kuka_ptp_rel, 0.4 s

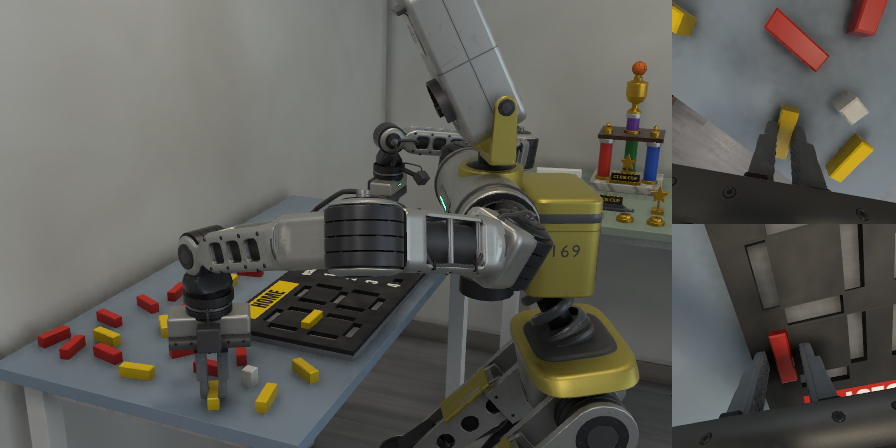R joints 97 126 -90 137 -88 97 -145, 176 -437 33, -1 0 -100, 40 92 0, 33. L joints 116 45 -125 99 -74 72 -38, 462 237 22, 0 0 -100, -99 -11 0, 15. Torso joints 233. Base. Camera 277 1219 592, 1 -95 -31, -100 -1 0

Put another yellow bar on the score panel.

R: PTP_REL {A1 0.15, A2 -0.42, A3 2.95, A4 -0.20, A5 2.23, A6 2.14, A7 0.32}
L: PTP_REL {A1 0.28, A2 0.08, A3 0.17, A4 0.02, A5 0.19, A6 0.36, A7 -0.06}
L: GRIP(0.0)
